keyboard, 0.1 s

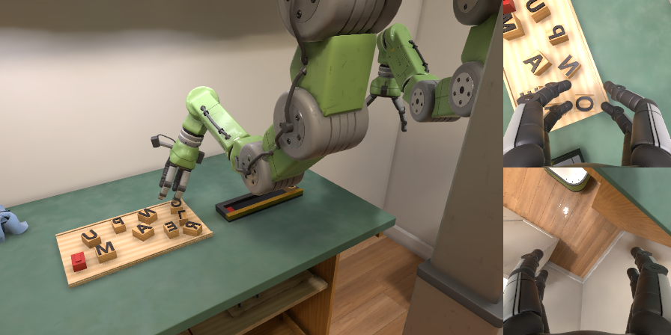R 412 381 1108, 0 100 0, -93 0 37, 126, tips 18 -74 147, 18 74 147, -18 74 147, -18 -74 147. L -220 483 845, -41 91 -8, -19 0 98, 47, tips 18 31 147, 18 -31 147, -18 -31 146, -18 31 146. Base. Camera 552, 0 44 90, 100 0 0

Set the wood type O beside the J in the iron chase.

L> d1 f4 s1
